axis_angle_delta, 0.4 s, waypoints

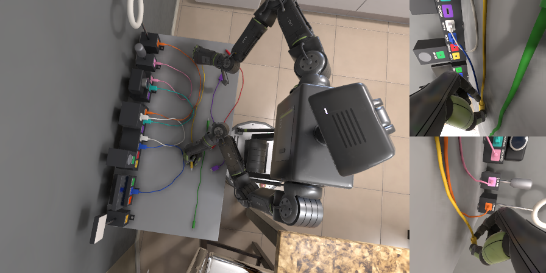R 443 -414 43, 29 -76 -59, 94 32 4, 1, tips 14 36 124, 16 60 125, 7 44 66, -10 41 59, -21 41 53. L 400 121 11, 1 81 -59, -100 -2 -4, 7, tips 14 -32 124, 15 -64 125, 7 -44 74, -10 -40 66, -22 -40 59. Base. Camera 340 145 1131, 2 -14 -99, -99 -15 1

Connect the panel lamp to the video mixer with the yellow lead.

right position: 0.1 0.0 0.0; rotation: -0.67 0.03 0.74 0.2; gripper: 0.1; thumb: 0.1 0.3 0.0; index: 0.0 -0.3 -0.1; middle: 0.0 0.0 0.0; ring: 0.0 0.1 0.0; little: 0.0 0.0 0.0
left position: -0.1 0.1 -0.4; gripper: 0.0; thumb: 0.1 -0.7 0.0; index: 0.1 0.9 0.0; middle: 0.0 0.0 0.0; ring: 0.0 0.0 -0.2; little: 0.0 0.0 -0.1
base: 0.1 0.0 0.1
